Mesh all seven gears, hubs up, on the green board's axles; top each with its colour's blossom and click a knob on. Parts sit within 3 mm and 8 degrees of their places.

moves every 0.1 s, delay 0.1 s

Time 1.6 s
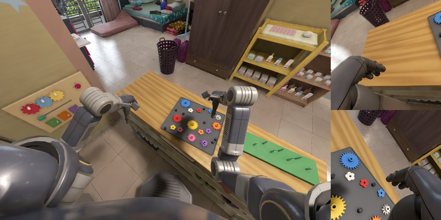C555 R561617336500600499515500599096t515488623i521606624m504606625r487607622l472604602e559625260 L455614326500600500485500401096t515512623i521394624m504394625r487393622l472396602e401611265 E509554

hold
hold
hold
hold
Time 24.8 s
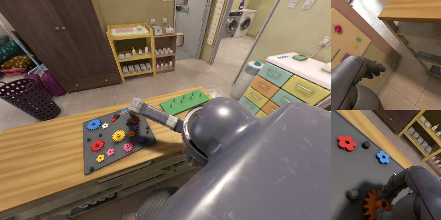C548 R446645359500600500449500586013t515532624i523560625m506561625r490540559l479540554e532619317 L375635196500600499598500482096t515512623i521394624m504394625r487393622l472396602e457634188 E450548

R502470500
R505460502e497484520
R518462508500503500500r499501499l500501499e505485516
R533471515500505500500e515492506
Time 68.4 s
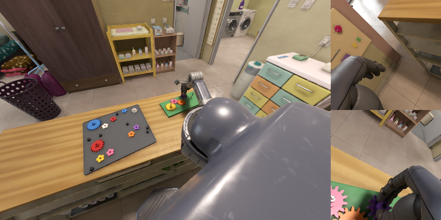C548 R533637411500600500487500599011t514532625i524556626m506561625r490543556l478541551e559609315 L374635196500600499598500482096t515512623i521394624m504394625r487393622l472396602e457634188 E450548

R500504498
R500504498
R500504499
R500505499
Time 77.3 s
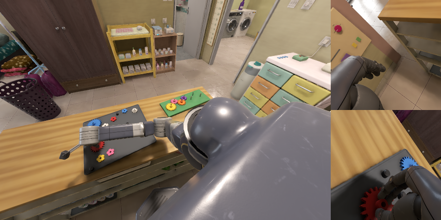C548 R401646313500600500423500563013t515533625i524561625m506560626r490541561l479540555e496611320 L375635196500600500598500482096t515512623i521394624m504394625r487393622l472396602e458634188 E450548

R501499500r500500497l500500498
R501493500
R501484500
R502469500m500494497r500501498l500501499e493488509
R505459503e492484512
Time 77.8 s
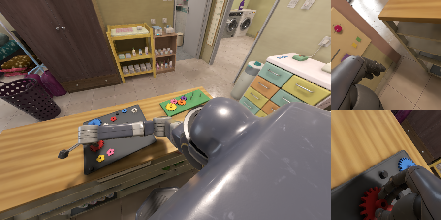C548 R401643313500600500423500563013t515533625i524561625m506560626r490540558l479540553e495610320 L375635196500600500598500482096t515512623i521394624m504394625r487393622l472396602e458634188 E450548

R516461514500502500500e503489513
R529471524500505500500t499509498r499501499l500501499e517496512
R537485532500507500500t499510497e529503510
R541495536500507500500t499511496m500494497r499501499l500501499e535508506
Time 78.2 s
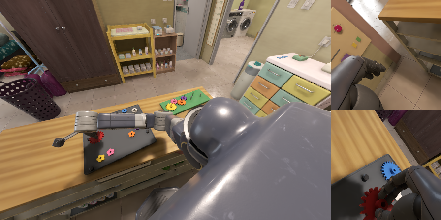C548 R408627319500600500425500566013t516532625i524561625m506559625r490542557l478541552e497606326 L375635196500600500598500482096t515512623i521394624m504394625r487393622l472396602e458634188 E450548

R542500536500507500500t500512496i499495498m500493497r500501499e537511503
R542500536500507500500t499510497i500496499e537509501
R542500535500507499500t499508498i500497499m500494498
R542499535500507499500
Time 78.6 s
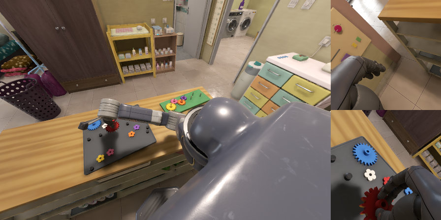C548 R426626334499600500432499574012t515533624i524561625m506559625r490543556l478542551e513610327 L375635196500600500598500482096t515512623i521394624m504394625r487393622l472396602e458634188 E450548

R542499534500507500500
R543500533500507500500e532506493
R544500533500507499500e531504493
R544499533500507499500e528503491
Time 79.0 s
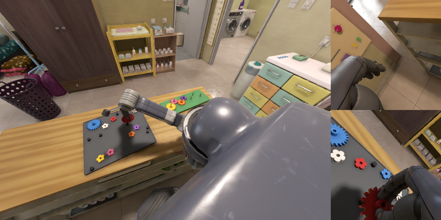C548 R444626350499600500441500581013t515532625i524560625m506559626r490543556l478542551e528614324 L375635196500600500598500482096t515512623i521394624m504394625r487393622l472396602e457634188 E450548

R545499531500508500500e526503489
R545499530501508500500e525503488
R546499529501507500500e523503488
R546499529500507500500e521502489
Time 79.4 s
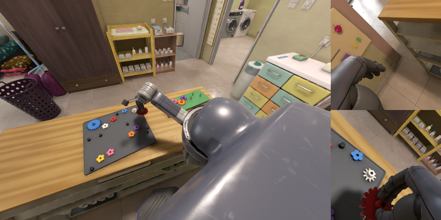C548 R463626364500600500450500587013t515532625i524560625m506559626r490543556l478542551e540616319 L374635196500600500598500482096t515512623i521394624m504394625r487393622l472396602e458634188 E450548

R547499528500507499500e519500490
R547499527500507499500e518499491
R548500526500508500500e517499491
R548499525500507500500
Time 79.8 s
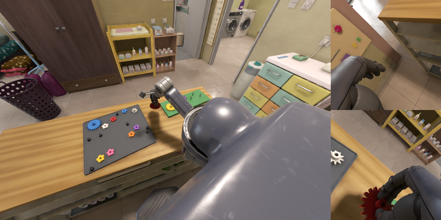C548 R484626376500600500460500592013t515532625i524560625m506559626r490543556l478542551e549616314 L374635196500600499598500482096t515512623i521394624m504394625r487393622l472396602e457634188 E450548

R549499525501507500500
R549499524501507500500
R549499523500507499500e514494497
R549499522500507499500t500511497i499497499m500493497e515492499
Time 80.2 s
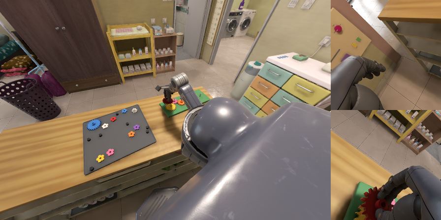C548 R505626388500600500470500595013t515532625i524560625m506559626r490543556l478542551e555615310 L374635196500600499598500482096t515512623i521394624m504394625r487393622l472396602e457634188 E450548

R550499522501508500500e513492499
R550499522500508500500t500512497i499496499m499492496e512491500
R549498523500507500500m499492496e511489503
R549499522501507500500e510489504
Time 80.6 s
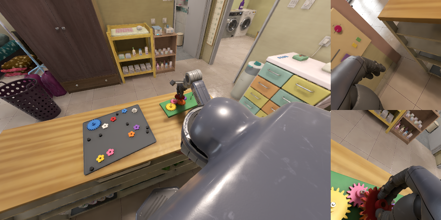C548 R527627398500600500481500598012t515533625i524561625m506559626r490543556l478542551e561612310 L374635196500600499598500482096t515512623i521394624m504394625r487393622l472396602e457634188 E450548

R546503521501506500500
R540506518501506500500
R525510511
R510512503500502499500
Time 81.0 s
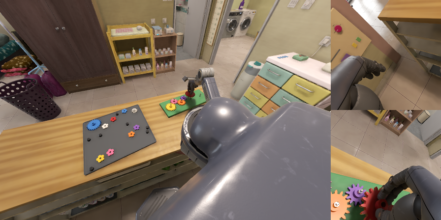C548 R547628408500600500490500600012t515533625i524560625m506559625r490543556l478542551e564608312 L374635196500600499598500482096t515512623i521394624m504394625r487393622l472396602e457634188 E450548

R502507499
hold
hold
R500499498
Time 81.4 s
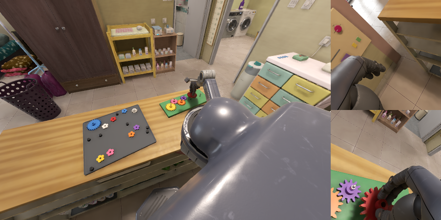C548 R549632409500600500492500600012t515533625i524560625m506559625r490543556l478542551e564608312 L374635196500600499598500482096t515512623i521394624m504394625r487393622l472396602e457634188 E450548

hold
R499499498
R499499498
hold
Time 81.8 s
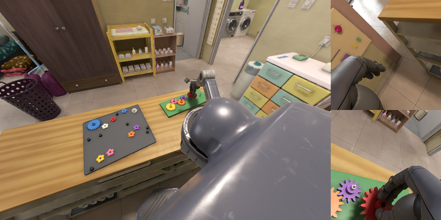C548 R549632409500600500492500600012t515533625i524560625m506559625r490543556l478542551e564608311 L374635196500600499598500482096t515512623i521394624m504394625r487393622l472396602e457634188 E450548

hold
hold
R499499498500498500500
R498500498500496500500
R499502499
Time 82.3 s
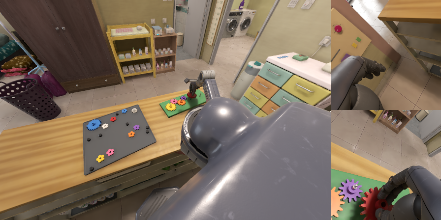C548 R549632408501600500490500600012t515533625i524560625m506559625r490543556l478542551e564609311 L374635196500600499598500482096t515512623i521394624m504394625r487393622l472396602e457634188 E450548

R499504499
R499505499
R500505498
R500504498
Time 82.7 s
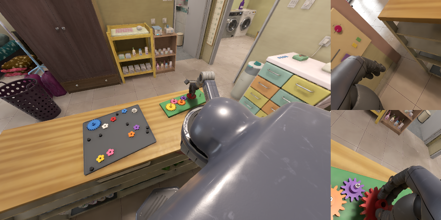C548 R548634409500600500489500599012t515533625i524560625m506559625r490543556l478542551e563609311 L374635196500600499598500482096t515512623i521394624m504394625r487393622l472396602e457634188 E450548

R500504499
R500504499
R500505498
R500507499
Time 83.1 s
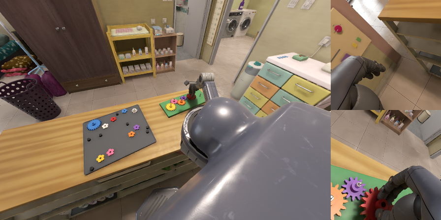C548 R548636409500600500489500599012t515533625i524560625m506559625r490543556l478542551e563610311 L374635196500600499598500482096t515512623i521394624m504394625r487393622l472396602e457634189 E450548

R501499499
hold
hold
R500499499
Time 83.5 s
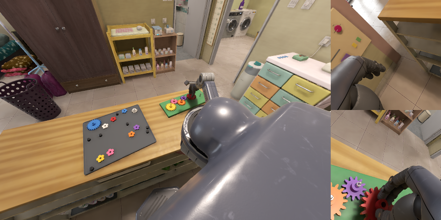C548 R548636409500600500489500599012t515532625i524560625m506559625r490543556l478542551e563610311 L374635196500600499598500482096t515512623i521394624m504394625r487393622l472396602e457634189 E450548

hold
hold
R500501499t499510497i499497499m500493497
R500503499t499508497i500498499m500494497
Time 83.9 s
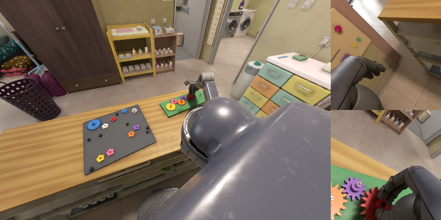C548 R548636409500600500489500599012t515532625i524560625m506559625r490543556l478542551e563610311 L374635196500600499598500482096t515512623i521394624m504394625r487393622l472396602e457634188 E450548

R500505498t499509497m500494498
R500507498t499511497
R500499499500500500500t499513496i499497499m500493497
Rt499512497
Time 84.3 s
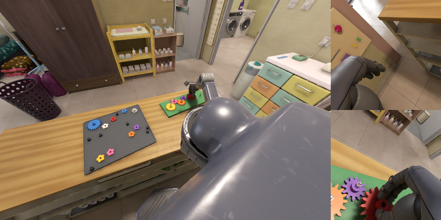C548 R548636409501600501489499599012t515532624i524560625m506559625r490543556l478542551e563610311 L374635196500600500598500482096t515512623i521394624m504394625r487393622l472396602e457634189 E450548

hold
R501500499
hold
hold
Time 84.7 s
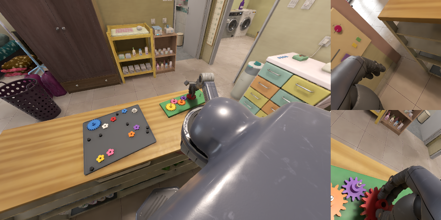C548 R548636409500600501489500599012t515532625i524560625m506559625r490543556l478542551e563610310 L374635196500600499598500482096t515512623i521394624m504394625r487393622l472396602e457634189 E450548

hold
hold
R500501499
hold
R500501498
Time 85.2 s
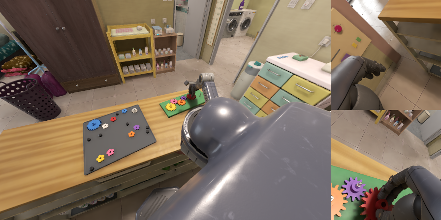C548 R548636409500600501489499599012t514532625i524560625m506559625r490543556l478542551e563610311 L374635196500600499598500482096t515512623i521394624m504394625r487393622l472396602e457634189 E450548

hold
R500502498
R501502498
R501502498499500501500
R502502498
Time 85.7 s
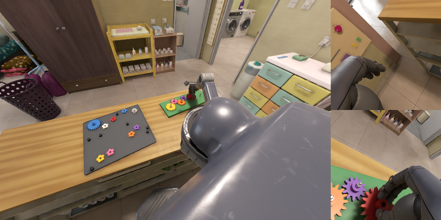C548 R548636409501600501489499599012t515533625i524560625m506559625r490543556l478542551e563611310 L374635196500600499598500482096t515512623i521394624m504394625r487393622l472396602e457634189 E450548

hold
R501502499
R501502500
R501504500
R500505499
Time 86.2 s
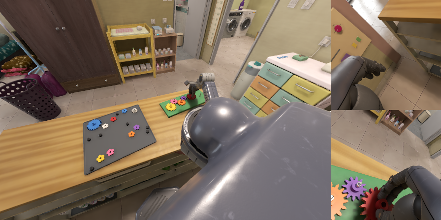C548 R548636409500600500489500599012t515532625i524560625m506559625r490543556l478542551e563610311 L374635196500600500598500482096t515512623i521394624m504394625r487393622l472396602e457634189 E450548

R500507498
R500510498
R501500500500500500500
R501500499499500500500
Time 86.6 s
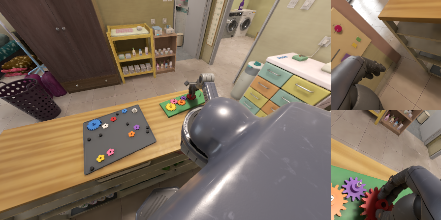C548 R548636409500600501489499599012t514532625i524560625m506559624r490543556l478542551e562611311 L374635196500600500598500482096t515512623i521394624m504394625r487393622l472396602e457634189 E450548

hold
R500499499
hold
hold
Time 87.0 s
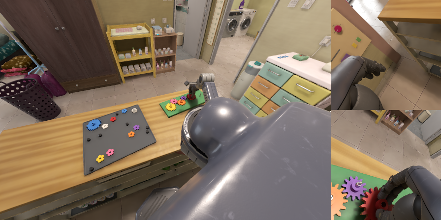C548 R548637409500600500489500599012t514533625i524560625m506559625r490543556l478542551e562611310 L374635196500600499598500482096t515512623i521394624m504394625r487393622l472396602e457634188 E450548

Rt500508498i500498500m500494498
R500499499
R499500499
hold
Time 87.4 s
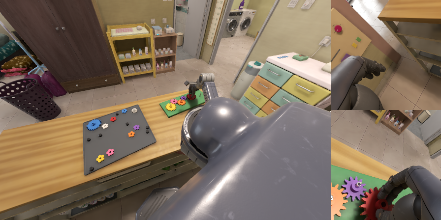C548 R548636409500600500489500599013t514532625i524561625m506559625r490543556l478542551e562611310 L374635196500600499598500482096t515512623i521394624m504394625r487393622l472396602e457634188 E450548

R499499498
R500499497t501509497
hold
R501499497t501510497i499497499m500493497
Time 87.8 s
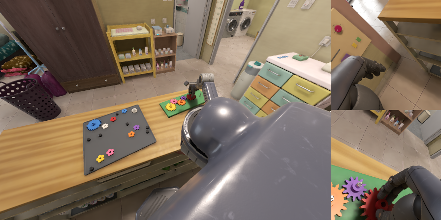C548 R548637409500600500489500599013t514533625i524561625m506560625r490543556l478542551e562611310 L374635196500600499598500482096t515512623i521394624m504394625r487393622l472396602e457634188 E450548

Rm500492496
R501499498t500511497i499495498m500491496
R501499499
hold
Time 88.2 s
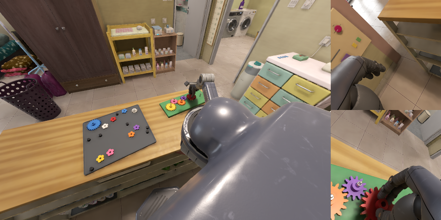C548 R548637408500600501489499599012t515533624i524561625m506560625r490543556l478542551e562611310 L374635196500600499598500482096t515512623i521394624m504394625r487393622l472396602e457634188 E450548

R500500499i499496499
R499501499t500509498i499498500m500493497
R499502498t500508498
R500503498
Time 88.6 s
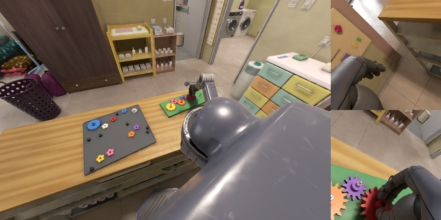C548 R548637409500600500489500599012t515533624i524561625m506559625r490543556l478542551e562611310 L374635196500600499598500482096t515512623i521394624m504394625r487393622l472396602e457634188 E450548

R500504498i499497499
R499504498t501510498i499496499
R499504498t501511497m499492497
R499504498i499495498m499491496
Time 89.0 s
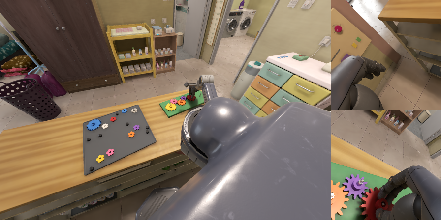C548 R548639408500600500489500599012t515533625i524561626m506560625r490543556l478542551e562612309 L374635196500600499598500482096t515512623i521394624m504394625r487393622l472396602e457634188 E450548

R499504498
R500504499
R500504499
R499503498t500510497i499496499m500492497
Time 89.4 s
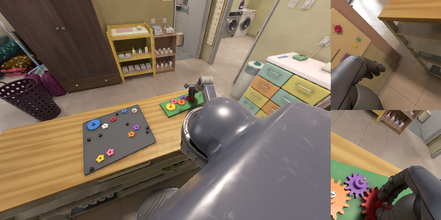C548 R548641409500600500489500599012t515533625i524560625m505559625r490543556l478542551e561612309 L374635196500600499598500482096t515512623i521394624m504394625r487393622l472396602e457634188 E450548

R499503498t500508497i499498499m501494497
Ri499497499m501493497
Rt500509497i499496499
Rt500511497i499495499m500491496
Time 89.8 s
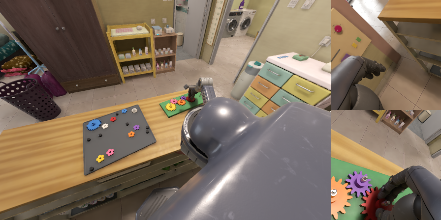C548 R548643409500600500489500599012t515533624i524561625m506560625r490543556l478542551e560613308 L374635196500600499598500482096t515512623i521394624m504394625r487393622l472396602e457634188 E450548

hold
Rt500507498i500497499m500494498
R499498498t500502500i500499500m500499500
Rt500499500i500501500m500501500
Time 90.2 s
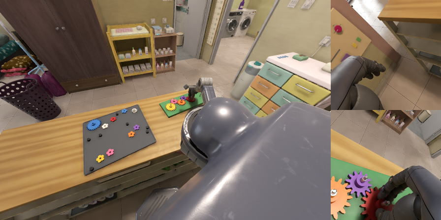C548 R548643409500600500489500599012t515533624i524561625m506560625r490543556l478542551e561613308 L374635196500600499598500482096t515512623i521394624m504394625r487393622l472396602e457634188 E450548

Rt500497500i499503500m500502500
Rt500496500i500504500m500503500
R500498499t500496500i500504500m500503500
Ri500502500m500503499
